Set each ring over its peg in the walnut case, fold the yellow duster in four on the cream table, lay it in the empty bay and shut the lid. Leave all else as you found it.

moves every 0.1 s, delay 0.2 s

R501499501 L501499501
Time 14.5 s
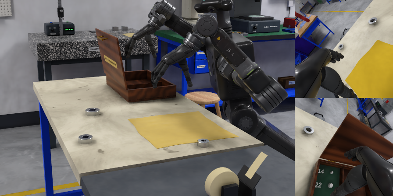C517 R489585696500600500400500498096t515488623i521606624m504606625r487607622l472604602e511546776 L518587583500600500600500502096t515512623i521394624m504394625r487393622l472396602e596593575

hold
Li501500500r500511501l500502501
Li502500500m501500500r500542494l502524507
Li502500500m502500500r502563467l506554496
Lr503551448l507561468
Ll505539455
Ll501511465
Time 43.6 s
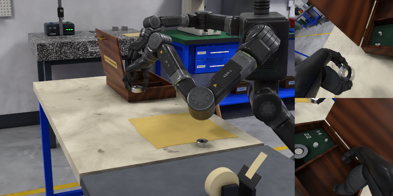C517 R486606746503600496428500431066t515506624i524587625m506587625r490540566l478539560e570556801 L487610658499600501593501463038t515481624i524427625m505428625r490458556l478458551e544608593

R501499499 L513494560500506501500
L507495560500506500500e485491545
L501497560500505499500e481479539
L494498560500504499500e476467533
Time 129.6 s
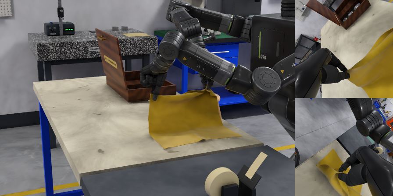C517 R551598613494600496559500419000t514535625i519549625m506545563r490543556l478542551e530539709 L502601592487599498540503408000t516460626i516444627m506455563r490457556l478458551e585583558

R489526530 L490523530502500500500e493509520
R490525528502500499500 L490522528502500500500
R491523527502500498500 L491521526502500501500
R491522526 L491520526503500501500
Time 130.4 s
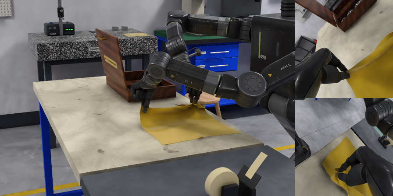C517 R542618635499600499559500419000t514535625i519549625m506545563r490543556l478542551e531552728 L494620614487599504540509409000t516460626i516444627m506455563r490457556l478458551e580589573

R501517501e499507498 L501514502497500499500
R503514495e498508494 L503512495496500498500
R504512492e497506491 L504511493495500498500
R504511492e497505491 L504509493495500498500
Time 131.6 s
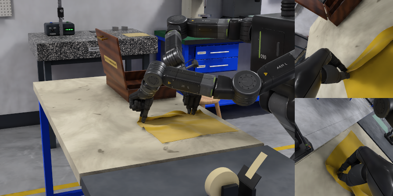C517 R542630638500600500560500420000t513535625i519549625m506545563r490543556l478542551e531558728 L492630617490599496539500408000t516460626i516444627m506455563r490457556l478458551e579590579

R502494508498499499500 L500500504t500526498i499476498r500501504e497494500
R502496508 L500501504t500515499i500481497m500501504r500500502l500500502e497494500
R502498508499499498500 L500501504t500504499i500487497m500500502r500500502e496495501
R502498508499499498500 L500499504r500500502e497495501
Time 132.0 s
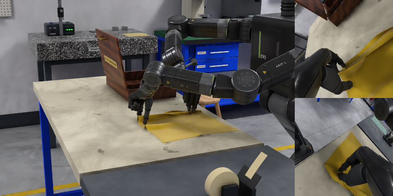C517 R542629641501600497560497420000t513535625i519549625m506545563r490543556l478542551e532558732 L492631618490599496539500408030t515485624i515423625m506456573r490460562l478461557e578589579

R502499507 L500499504500500500500i500502501r500500502l500500501e497495502
R501499507499499499500 L499499504t500498500i500507502r500500502e497494503
R502499507499499499500 L499499504500500500500t500495500e497494503
R501499508498499499500 L500500504t500490500i500508501m500500498r500500499l501500499e497495502
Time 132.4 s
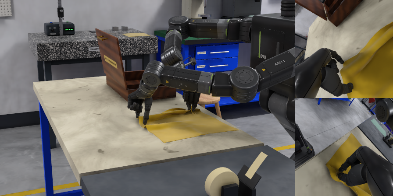C517 R542628644503600496561495421000t513535625i519549625m506545563r490543556l478542551e534559736 L491631620490599495539499408036t515487624i515415624m506456574r490459565l478461559e577587579

R502499508 L500500504t501487499i501510500m500500497r500500497l501500497e497495502
R502499508499499499500 L500500504499500500500i500510499m500500497e497495503
R502499507499499499500 L500500503t500494499m500500497r500500497e497495503
R502499508499499499500 L500500503m500500497r500500497l500500498e497495503
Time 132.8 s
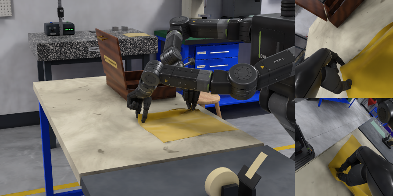C517 R542628647505600494562493422000t513535625i519549625m506545563r490543556l478542551e535560739 L491631622490599495539500408020t516476624i515425625m506456572r490459563l479461557e576585580

R502499508499499499500 L500500503t499500500i500501500m500500497l500500498e497494503
R502499507499499499500 L500500503t499501501i500499501r500499498l500499498e497495504
R501499504499500499500 Lr500499500l500499500e497496502
Lm500500501r500500502l500500501
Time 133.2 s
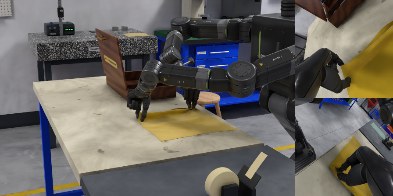C517 R543628651506600493563490423000t513535625i519549625m506545563r490543556l478542551e537561742 L490631623491599494540499408014t516472623i515431624m506456568r490460560l479460555e575583581

R501499500 Lm500500502l500501502
Lt500499500m500500503r500500502l501501502
Lm500500503r500500502l501500502
hold
Lm500500502r500500502l500500501
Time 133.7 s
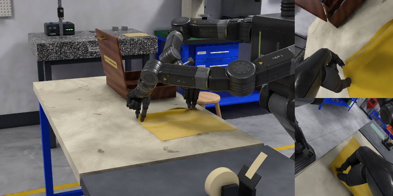C517 R543628651507599492563489423000t513535625i519549625m506545563r490543556l478542551e537561743 L490631624491599494540499408014t516473624i516431625m506456570r490459562l479461556e575582581

R501499498 Lt499500500l500500501
hold
hold
hold
Lt500501500m500500501
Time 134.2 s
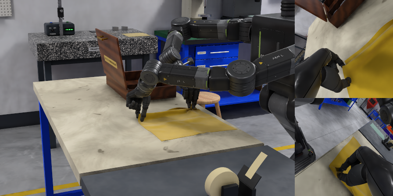C517 R543628651507599492563489423000t513535625i519549625m506545563r490543556l478542551e537561743 L490631624491599495540499408014t515473624i516431625m507456573r490459564l479460558e575582581

Ll500500501
R502499500t502506497i499497498m500499502r500499502l501499501 L501500500
R503498501t502491500i497517502m500499506r500498506l500499503 L501499500
R503498502t502480500i497525502m500499510l500498504 L501498500
R503498502t502478500i497529500m500499509 L501497500501500500500e499495498
R503498502t501486500i499518499m500499504r500500502l501498504 L501496500e499493497
R504497501i499508499m500500502r500500502 L501495499e499492497
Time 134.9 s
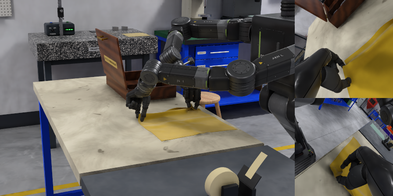C517 R543628652507599492563489423017t515523625i516567627m506544571r490541561l478540555e537561744 L490631624491599494540499408015t515473624i516430625m507456573r490459565l479460559e575582581

R504497501t500499500r500500502l501499503 L501495499t500506500i500498500m500500501r500501501l500501501e500495499
R504497501r500500502 L502495500501500501500t500511500i500493500e500496497
R503494502500502501500r500500502 L504491499501498501500t500511500i500492500
R503489502501504501500r500500502l500501501 L507486497501496500500
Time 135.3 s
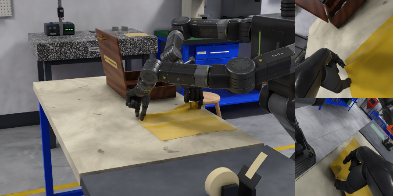C517 R544628652507599492563489423032t515514625i515580626m506543574r490541564l479538558e538561745 L490630624491599495540499408019t515476624i515428625m507456574r491460565l479461559e574579579

R503484502502506502500 L510481495500493500500
R503482502503507501500 L511478495500493500500
R502481502503508502500 L511476494500492500500
R502482502502507501500 L510478495500493500500
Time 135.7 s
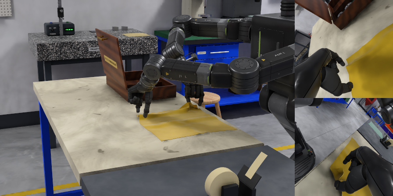C517 R545624653505600493559492419033t515514625i515580626m506543574r490541566l479539559e539559747 L492625623490599495545500411031t515485624i515421625m507456574r491460566l479461560e576578574

R502488501501505501500 L507486496500495500500
R501494500
hold
hold
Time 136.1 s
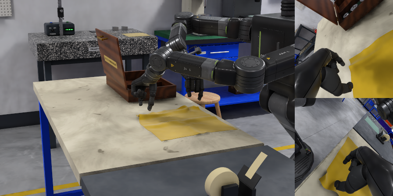C517 R545618654503600495552494415033t515514625i515580626m506543574r490541566l479539559e541555749 L495618621491599494552500415031t515485624i515421625m507456574r491460566l479461560e578576567

hold
hold
L502498499
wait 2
L501499499
hold
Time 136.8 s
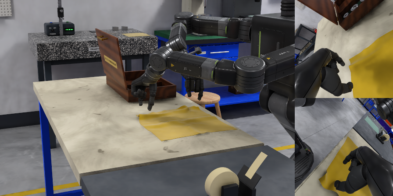C517 R545618654503600495552494415033t515514625i515580626m506543574r490541566l479539559e541555749 L495618621491599495552500415031t515485624i515421625m507456574r491460566l479461560e578576567

hold
R498499499501507500500e501495501 L508499495500492499500t500501500
R495499498502515500500 L515498491501485499500
R493498497502520501500 L521498487501480499500e516498470
R494498497502521501500 L522499487501479499500e516497472
R493498498501520500500 L521499487501478499500
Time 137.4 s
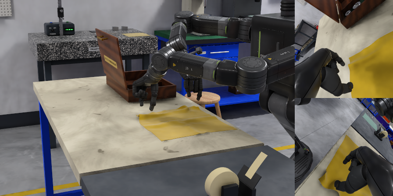C517 R544618654503600496545495411033t515514625i515580626m506543574r490541566l479539559e541553750 L497618620492600494559500420032t515486624i515421625m507456574r491460566l479461560e580576563

R492499499501520500500 L521499488502479499500
R492499498501520500500 L522499487502479499500
R492499497502521500500e500490499 L523499486502479499500
R493499497501520499500e499491498 L524499485501478498500
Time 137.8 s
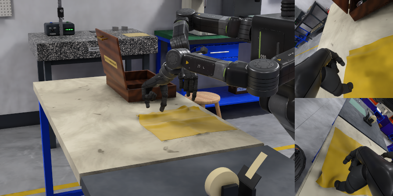C517 R541618653502600497519497402033t515514625i515580626m506543574r490541566l479539559e543551752 L505618615495600494579500439032t515486624i515421625m507456574r491460566l479461560e586575553

R492499497501521499500 L525499484501478498500
R492499498500521499500 L526499484501478498500
R491498498500521499500 L527499483501479499500
R491498498500520499500 L529499482501479499500
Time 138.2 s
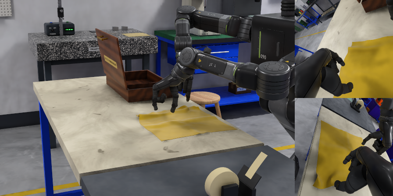C517 R537618652503600498492499400033t515514625i515580626m506543574r490541566l479539559e543548751 L514618610498600495593500464032t515486624i515421625m507456574r491460566l479461560e592576547

R491499498500520499500 L532499480502479499500
R491499498500520499500 L535498479502479499500
R491499497500521499500 L539498477502479499500e522500483
R491499497500521499500 L537500478501479499500e520500485
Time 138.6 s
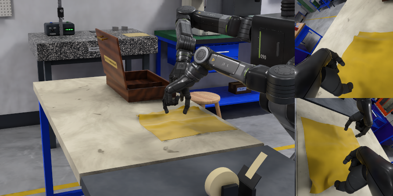C517 R533618652504600498466499406033t515514625i515580626m506543574r490541566l479539559e542549751 L524618603500600496600499491032t515486624i515421625m507456574r491460566l479461560e599577541

R491498497500521499500 L533503480501479499500e517501488
R490499498500521499500 L524506486501479500500
R490499498500520499500e494501491 L515507492501480500500
R490499498500520500500e493500489 L507506497501487500500
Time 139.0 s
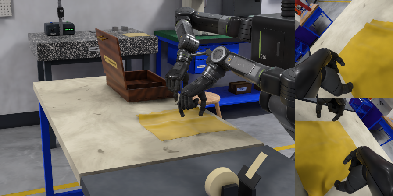C517 R530618651504600497442500419033t515514625i515580626m506543574r490541566l479539559e541550749 L538618595501600499598499519032t515486624i515421625m507456574r491460566l479461560e607578535

R490499498500520500500e492497486 L503502500500494499500
R491501498500521499500e492501486
R491501497500520499500e491502484 L501498500e499500500
R493504498500520499500e492504484
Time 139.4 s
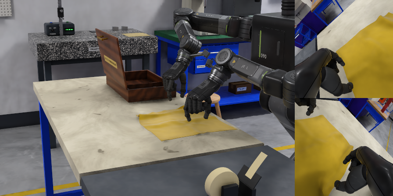C517 R525618650504600495422500437033t515514625i515580626m506543574r490541566l479539559e538550745 L542621593501600501593499537032t515486624i515421625m507456574r491460566l479461560e608580535

R496509499500518500500e492507483
R498505499500513500500
hold
hold
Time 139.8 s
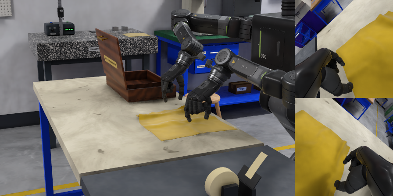C517 R522620649504600494409502459033t515514625i515580626m506543574r490541566l479539559e535552739 L542620593502600500593498537032t515486624i515421625m507456574r491460566l479461560e607579536

hold
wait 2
R501508500 L500509500
R500517500 L500519501
R500523501 L500525501
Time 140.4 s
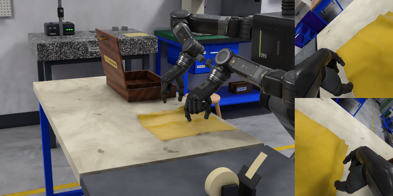C517 R522621649504600494407502464033t515514625i515580626m506543574r490541566l479539559e535552737 L542620593502600500593498537032t515486624i515421625m507456574r491460566l479461560e607579536

R500521501 L500521501
R501517501 L500517500
R502512500 L501512500
R502506500 L501506500
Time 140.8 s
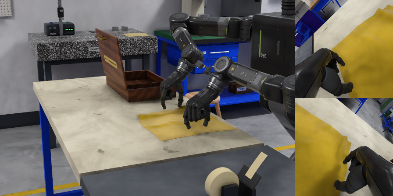C517 R522628649504600494407502464033t515514625i515580626m506543574r490541566l479539559e534557737 L541628593502600500593498536032t515486624i515421625m507456574r491460566l479461560e608583536

hold
Ri501500500 Li500499500
hold
Li500499501
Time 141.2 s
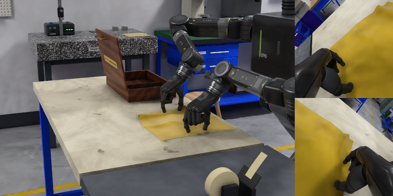C517 R522631649504600494407501464033t515514625i514580626m506543574r490541566l479539559e534559736 L541631593501600500593499536032t515486624i515421625m507456574r491460566l479461560e609585537

R501501500t500505500i501495500 Lt500495501i500504501
Ri500495500 Li500505500
Rt500505500i500495500 Lt500495500i500505500
Rt500504500i500495500 Lt499495500i500506500
Rt500504500i500495500 Lt500495500
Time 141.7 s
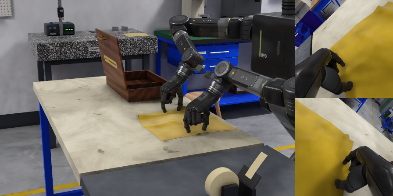C517 R522631649503600493407501464027t515518625i515577625m506543574r490541566l479539559e534559736 L541631593501600500593499536027t515482625i515423625m507456574r491460566l479461560e609585537

Rt500504500i500495500 L502502500i501506500
Rt500505500i500494500 Lt500496500i500506500
Ri500494500 Lt500495500i501506500
Rt499505500i500494500 Lt500495500i500506500
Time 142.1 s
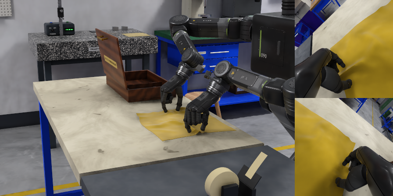C517 R522631649503600493407501464021t515522625i515573626m507543574r490541566l479539559e534559736 L541631593501600500593499536021t515477625i515426626m507456574r491460566l479461560e609585537

Rt499505500i500494500 Lt500495500i500507500
Rt500505500i501494500 Lt500495500i500507500
Rt500506500i500493500 Lt500495500i501507500
Rt500505500i500493500 Lt500495500i501507500
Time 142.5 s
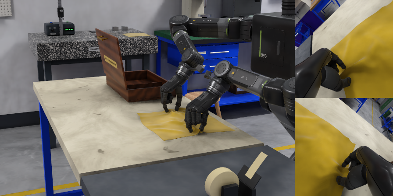C517 R522631649504600493407501464013t515527625i515567626m507543574r490541566l479539559e534559736 L541631593501600500593499536012t515472625i515432626m507456574r491460566l479461560e609585537

Rt500506500i501493500 Lt500495500i501507500
Rt500506500i501493500 Lt500495500i501507500
Rt500506500i501493500 Lt500494500i501507500
Rt500507499i501493499 Lt500494499i501507499
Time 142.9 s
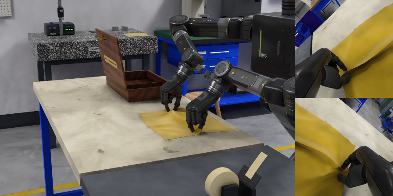C517 R522631649504600494407501464004t515533625i516560626m507543574r490541566l479539559e534559736 L541631593501600500593499537003t515466625i516439626m507456574r491460566l479461560e609585537

Rt500507499i501492498 Lt500494500i501508499
Rt500507499i501492498 Lt500494500i501507499
Rt501503499i501497499 Lt500494499i500501499
Rt501507498i501492498m500500499r500500499 Lt500492499i500501499
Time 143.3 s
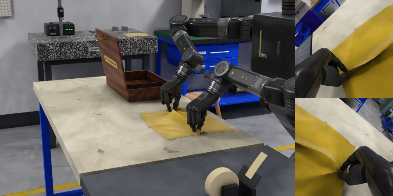C517 R522631649504600494407501464000t514537625i516555626m507543574r490541566l479539559e534559736 L541631593501600500593499537000t515461625i516446626m507456574r491460566l479461560e609585537

Rt502512496i502488496m500500497r500500497l500500497 Lt500493498i501508498
Rt502515495i502485495l501500497 Lt501490496i502513496m500500498r499499498l501499498
Rm500500497r500500497 Lt501486494i503517494m500500497r500500497
Rm500500497r500500497l501501498 Lm500500497r500500497l501500497
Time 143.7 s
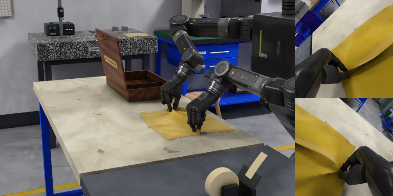C517 R522631649504600494407501464000t514538625i517553626m507544572r490541564l479539558e534559736 L541631593501600500593499536000t515460626i516445627m507456574r490460566l479461560e609585537

Rm500500497l500500498 Lm500500497r500500497l501500497
Rm500500497r500500497l500500498 Lt501482495i503514495m500500497r500500497
Rm500500497r500500497l500500498 Lt501483495m500500497r500500497l500500498
Rm500500497l500501498 Lm500500497r500500497l500500498
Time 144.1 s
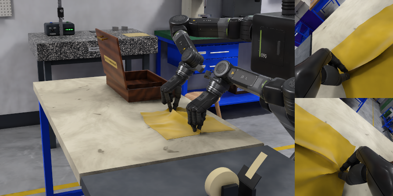C517 R522631649504600494407501464000t514538625i516552626m507544569r490541561l479540555e534559736 L541631593501600500593499536000t515461625i517447626m507456570r490460562l479461556e609585537

Rm500500497r500501497l500501498 Li500516494m500500497l500500498
Rm500500497l500501498 Lm500500497r500499498l500499498
Rm500501498 Lm500500497r500499498l500499498
Rr499501499l500501499
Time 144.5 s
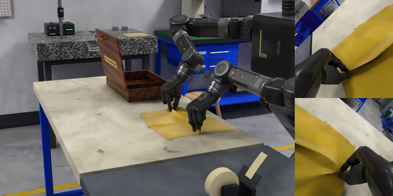C517 R522631649504600494407501464000t514538625i516552626m507544565r490541558l479541552e534559736 L541631593501600500593499536000t516460626i518447626m507456566r490460559l479461554e609585537

Rm500501499 Lm500499498r499499499l500499499
Rr499501499 Ll500499499
Rr500501499 Lr499499499
Lr500498499l500499499
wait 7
R501496500 L502497499
R501490500 L501491499
